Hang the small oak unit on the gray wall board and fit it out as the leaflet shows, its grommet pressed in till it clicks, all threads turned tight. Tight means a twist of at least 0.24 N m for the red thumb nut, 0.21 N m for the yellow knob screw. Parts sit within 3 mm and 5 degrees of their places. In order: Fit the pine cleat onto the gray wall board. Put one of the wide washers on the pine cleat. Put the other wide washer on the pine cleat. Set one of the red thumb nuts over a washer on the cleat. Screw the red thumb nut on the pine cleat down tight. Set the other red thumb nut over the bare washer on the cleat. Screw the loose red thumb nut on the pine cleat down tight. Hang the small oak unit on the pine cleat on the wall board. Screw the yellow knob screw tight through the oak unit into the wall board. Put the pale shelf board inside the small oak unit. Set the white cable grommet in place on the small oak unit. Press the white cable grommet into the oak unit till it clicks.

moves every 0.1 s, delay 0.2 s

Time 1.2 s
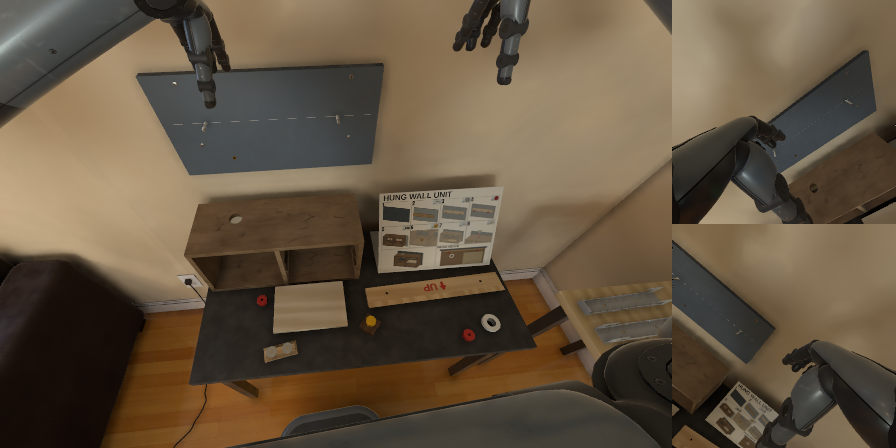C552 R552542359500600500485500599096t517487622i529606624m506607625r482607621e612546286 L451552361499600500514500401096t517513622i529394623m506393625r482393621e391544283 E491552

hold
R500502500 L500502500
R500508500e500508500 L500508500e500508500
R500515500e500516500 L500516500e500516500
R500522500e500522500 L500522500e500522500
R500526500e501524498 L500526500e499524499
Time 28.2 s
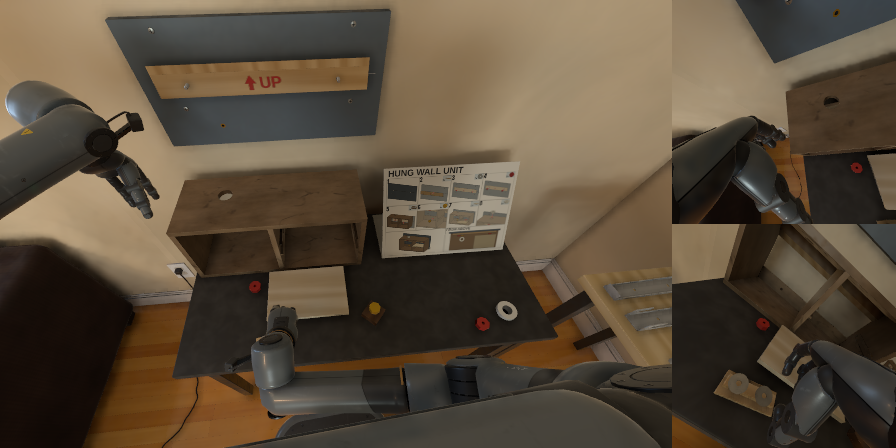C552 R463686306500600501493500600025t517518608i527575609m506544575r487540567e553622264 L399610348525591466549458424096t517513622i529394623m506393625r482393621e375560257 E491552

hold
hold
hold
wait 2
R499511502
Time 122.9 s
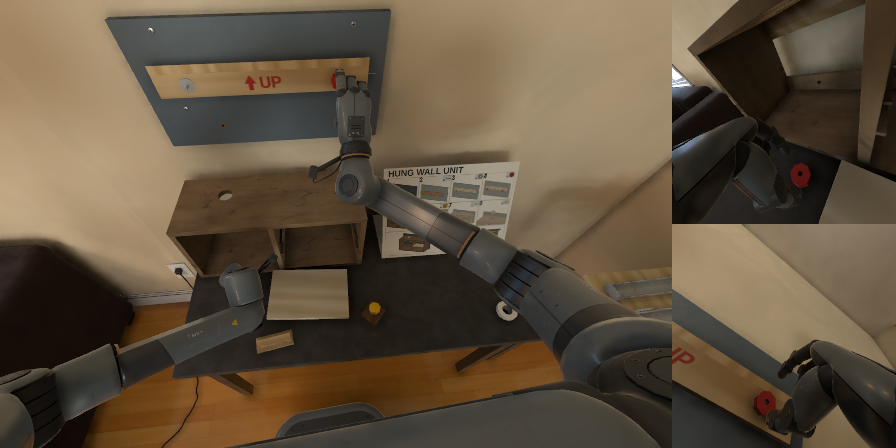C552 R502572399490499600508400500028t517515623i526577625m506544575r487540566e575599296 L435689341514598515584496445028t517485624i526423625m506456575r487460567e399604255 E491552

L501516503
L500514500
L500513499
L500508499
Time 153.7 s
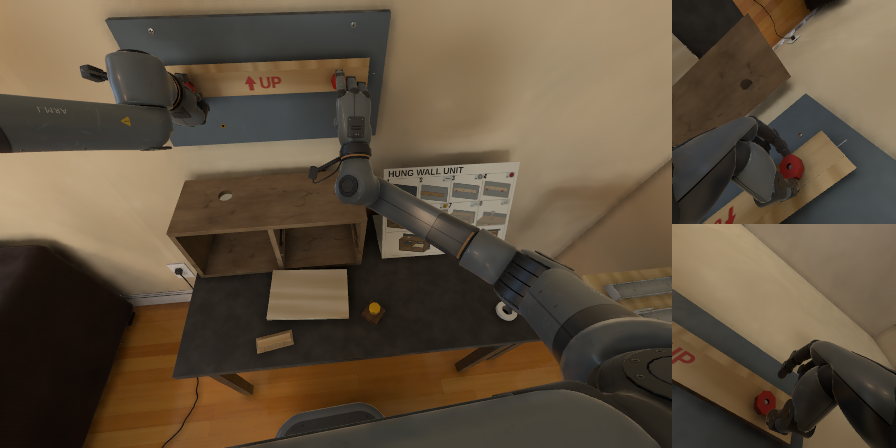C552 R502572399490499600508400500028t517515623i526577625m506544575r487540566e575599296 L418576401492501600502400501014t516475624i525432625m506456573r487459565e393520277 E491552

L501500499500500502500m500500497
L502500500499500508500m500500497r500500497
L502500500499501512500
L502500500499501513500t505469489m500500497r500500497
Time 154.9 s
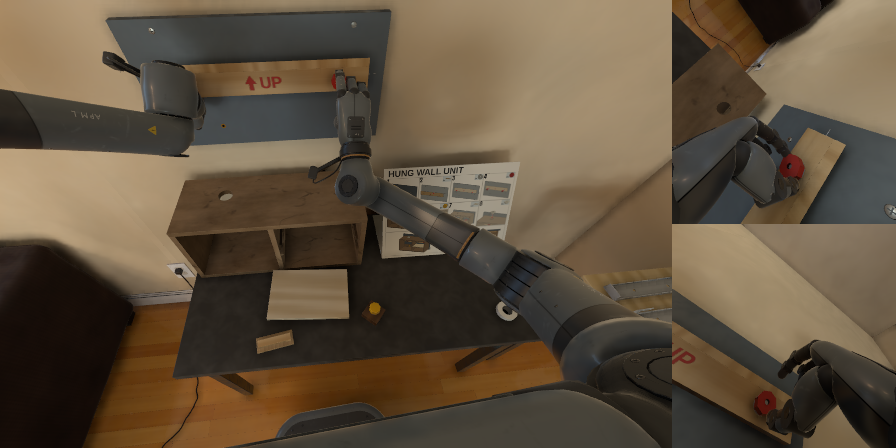C552 R502572399490499600508400500028t517515623i526577625m506544575r487540566e575599296 L418576401492501600542409505014t518475623i525432625m506456564r487458557e400518283 E491552

L501499500499500513500e504504505
L501499500500500510500
L501498500500500507500
R501499499 L501498500500500505500
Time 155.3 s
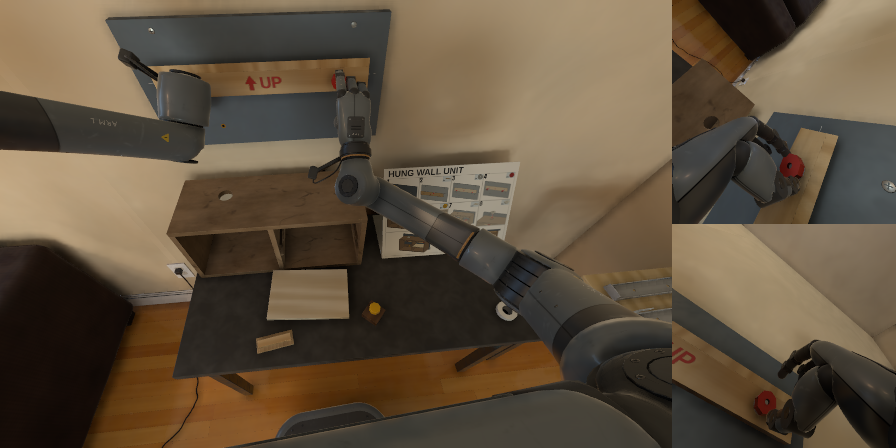C552 R502572399490499600508400500028t517515623i526577625m506544575r487540566e575599296 L418576401492502600558419506015t519475623i525432625m506455563r486457556e402520285 E491552

L501498500500500505500t500469489
L501498500500500506500
L501498500500500506500e500504502
L501498500500501506500
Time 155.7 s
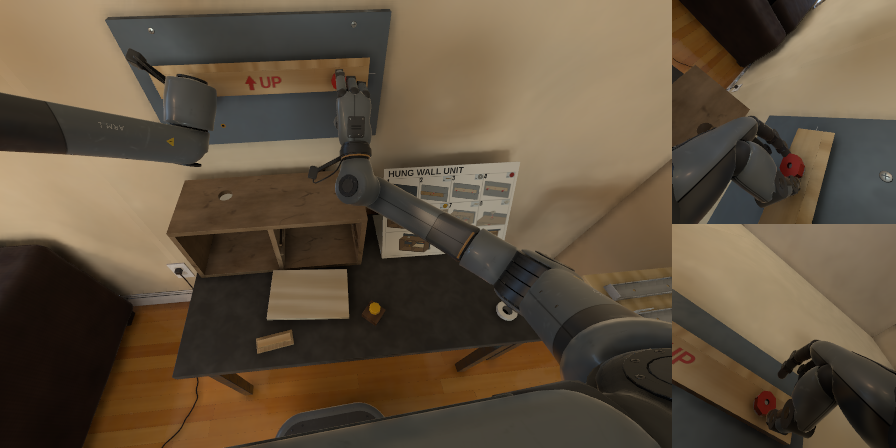C552 R502572399490499600508400500028t517515623i526577625m506544575r487540566e575599296 L418576401492502600564423506014t519474623i525432625m506455563r486457556e403520286 E491552

L501498500500501506500e499505502
L501498500500500506500
L501498500500500505500
L501498500500500506500
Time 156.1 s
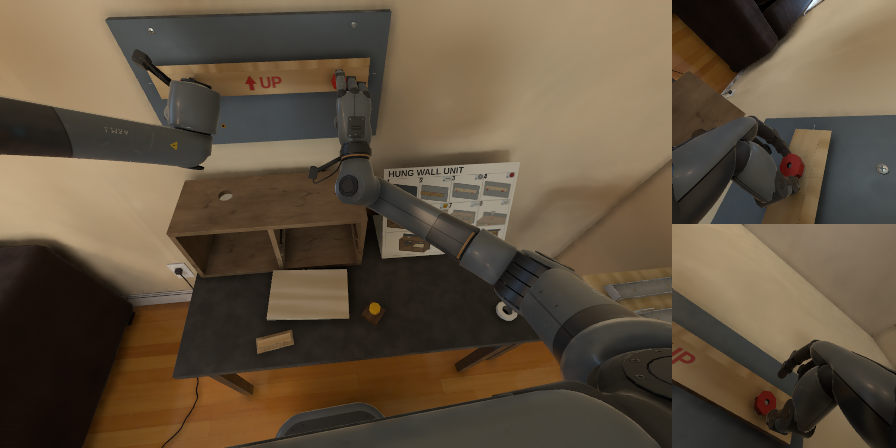C552 R502572399490499600507400500028t517515623i526577625m506544575r487540566e575599296 L418577401492502600569428506014t519474623i525432625m506455563r486457556e402522287 E491552

L501498500500500506500
L501498500500500506500
L501498500500500506500
L501499499500500498500t499470489
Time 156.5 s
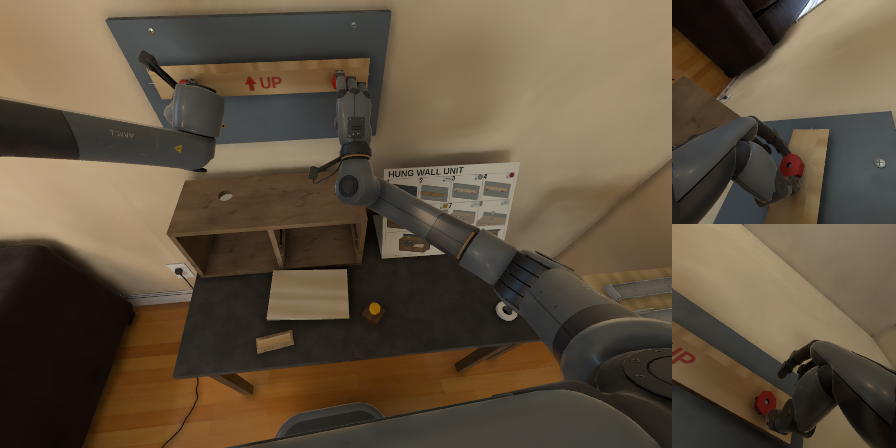C552 R502572399490499600507400500028t517515623i526577625m506544575r487540566e575599296 L418577401492502600573432507014t519474623i525431625m506455563r486457556e403522287 E491552

hold
hold
hold
hold
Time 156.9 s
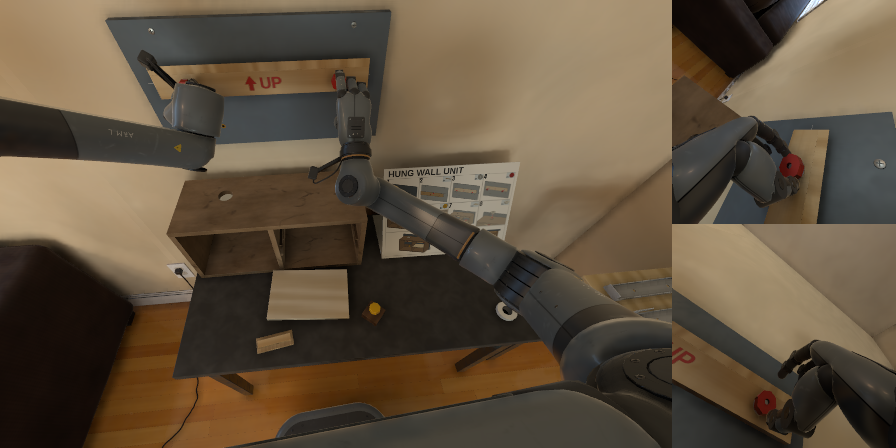C552 R502572399490499600508400500028t517515623i526577625m506544575r487540566e575599296 L417577401492502600571430507014t518474623i525432625m506455563r486457556e403522287 E491552

Lt500484496i499517495
Lt499500500i500501500
Lt500501500i500499500
Lt500501500i500499500
Lt500502500i500499500
Lt500503500i500499500
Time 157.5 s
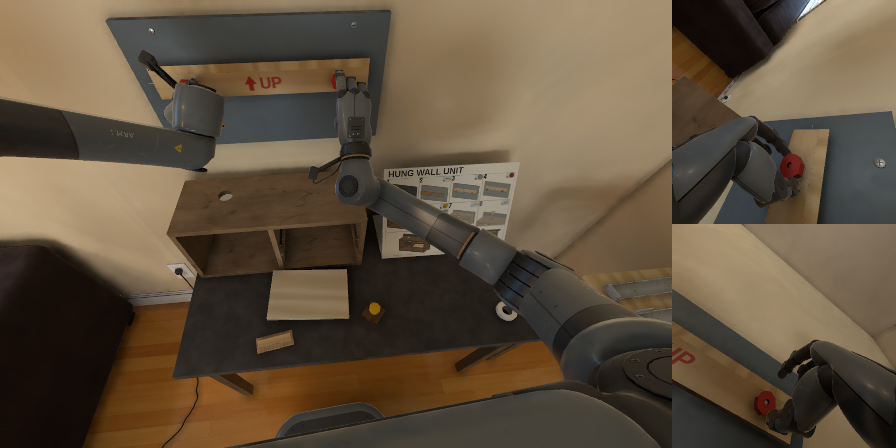C552 R502572399490499600508400500028t517515623i526577625m506544575r487540566e575599296 L418577401492502600572431507018t518476624i526428625m506455563r486457556e403522287 E491552

Lt499509500i500493500m500501504r500502504
Li501492499m500502507r500501505
Li501494499m500501508r500501505
Li500500499m500500507r500501506
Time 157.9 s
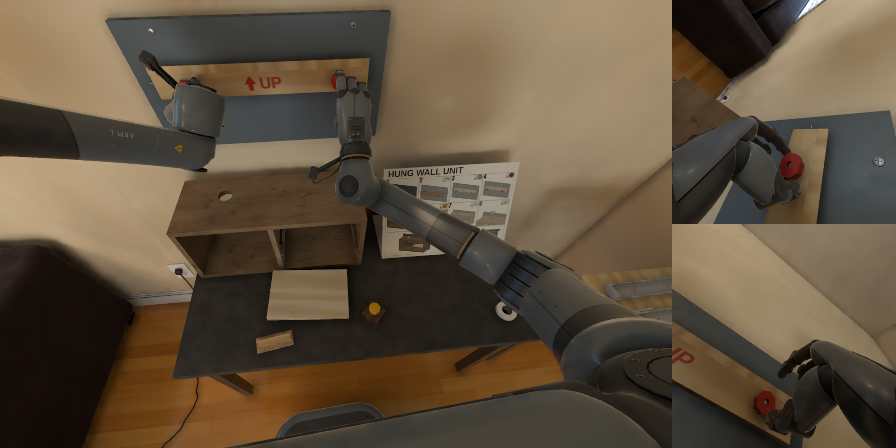C552 R502572399490499600508400500028t517515623i526577625m506544575r487540566e575599296 L418577401492502600572431507026t518482624i526423625m506456567r487458559e403522287 E491552

Li500502500m500499505
Lr500501504
Lm500500502
L500500500r500501502
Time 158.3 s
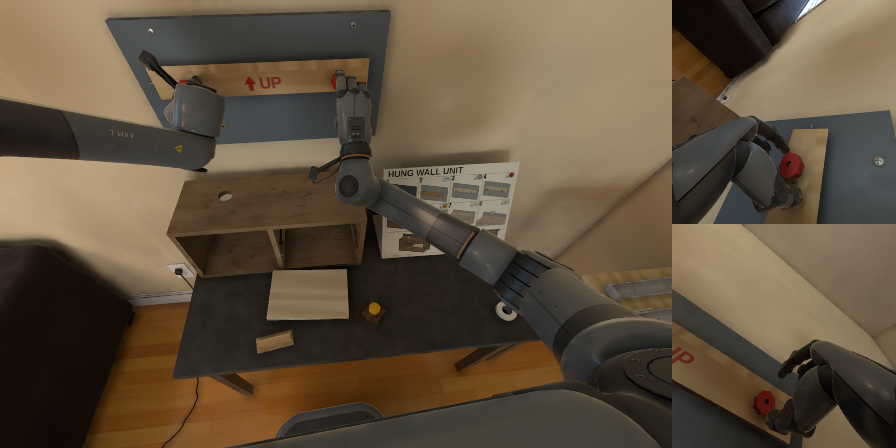C552 R502572399490499600508400500028t517515623i526577625m506544575r487540566e575599296 L417577401492502600572431507029t517485624i526422625m506456574r487459565e403522287 E491552

hold
L501500490r500500501
L503500471
L503499468
L502499483
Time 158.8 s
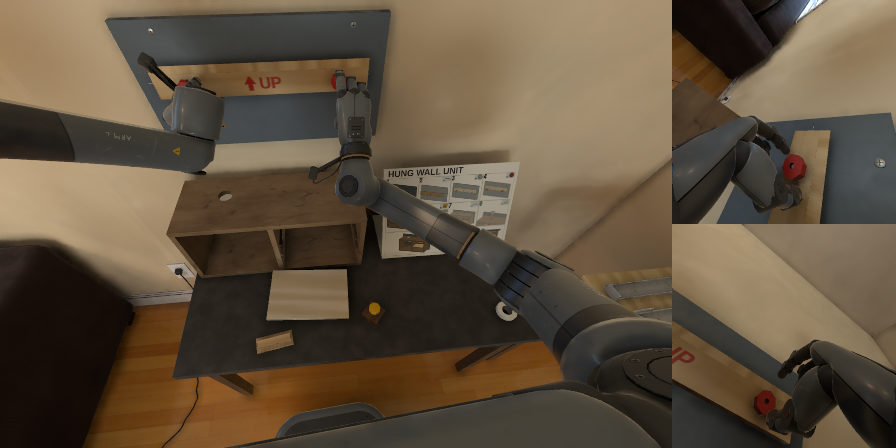C552 R502573398490499600508400500028t517515623i526577625m506544575r487540566e575599295 L418577395492502600572431507029t517485624i526423625m506456575r487460567e400521284 E491552

hold
L500501502
hold
R500502500 L500501499
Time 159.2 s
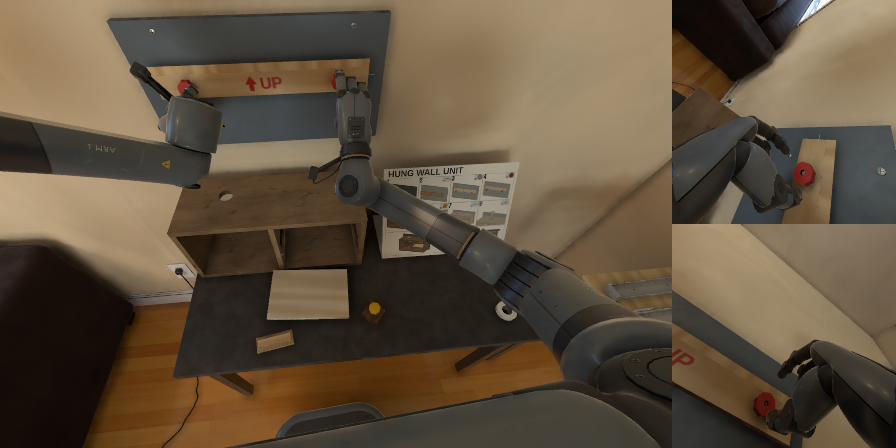C552 R502572399490499600508400500028t517515623i526577625m506544575r487540566e575599296 L419577391492502600572431507029t517485624i526423625m506456575r487460567e398520283 E491552

R500507499e500508500 L500507498e501507500
R500516499e500517500 L500516499e501516500
R500524500e500522500 L500523501e501522501
R500526501e499522500 L500526502e501523502
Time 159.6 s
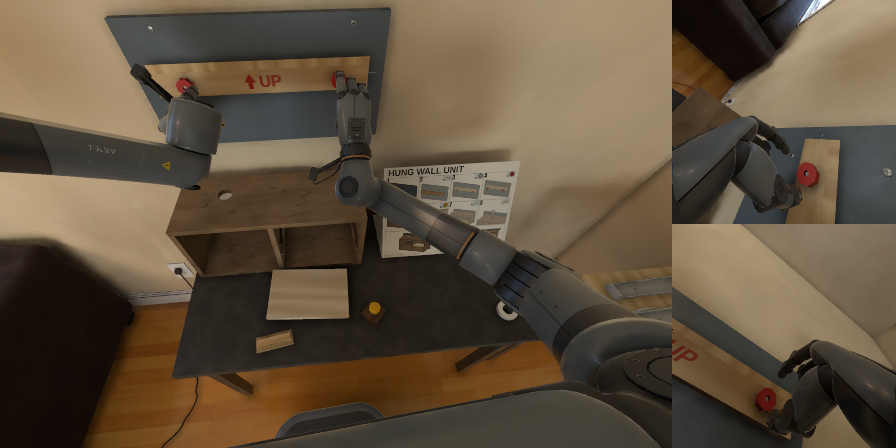C552 R502573399490499600508400500028t517515623i526577625m506544575r487540566e575599296 L418577391492502600572431507029t517485624i526423625m506456575r487460567e398520283 E491552

R500524501e499521500 L500524500e500522501
R500520499e500520500 L500520499e500521500
R500516498e500520500 L500516499e500519499
R500510499e501517501 L500511500e500515498
